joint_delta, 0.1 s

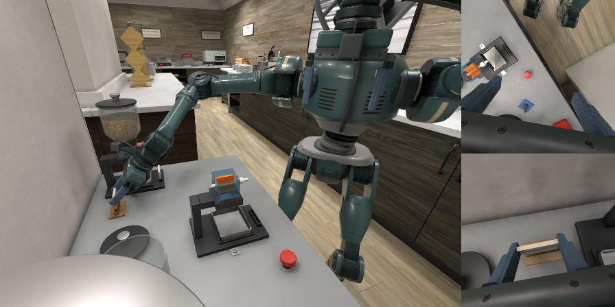R joints 87 68 -115 76 -136 42 81, 559 -594 62, 53 -47 -71, -66 -75 1, 57. L joints 118 7 -84 81 -63 102 -101, 395 -37 376, 0 0 -100, 0 100 0, 110. Torso joints 347. Base. Camera 864 -44 461, -80 -40 -44, -44 90 1

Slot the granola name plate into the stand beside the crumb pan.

R543544521614484590503490 B500500500
